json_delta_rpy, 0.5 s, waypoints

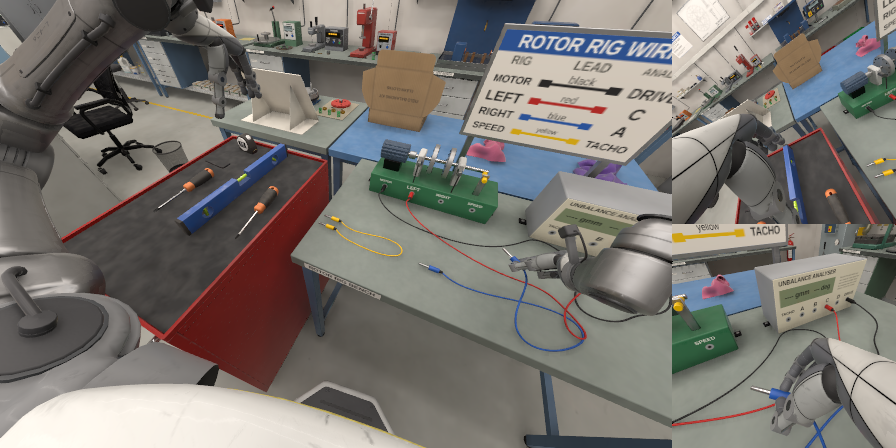R 548 -330 81, 34 46 -82, 58 -79 -20, 0, tips 18 39 122, 20 61 123, 7 48 68, -11 47 60. L 569 361 389, 0 0 -100, -100 0 0, 104, tips 9 10 133, 25 -112 135, 6 -113 135, -11 -113 131. Base. Camera 131 22 566, 65 19 -74, 28 -96 0

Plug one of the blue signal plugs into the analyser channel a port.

{"right": {"position": {"x": 48.8, "y": -138.9, "z": -4.0}, "rotation": {"roll": 4.1, "pitch": 5.8, "yaw": -28.6}, "thumb": {"thumb_x": 2.0, "thumb_y": 22.0, "thumb_z": -9.1}, "index": {"index_x": 3.1, "index_y": -19.5, "index_z": -11.8}, "middle": {"middle_x": 0.0, "middle_y": 0.1, "middle_z": 0.0}, "ring": {"ring_x": 0.0, "ring_y": 0.1, "ring_z": 0.0}}, "left": {"position": {"x": 0.0, "y": 0.1, "z": -0.1}}}
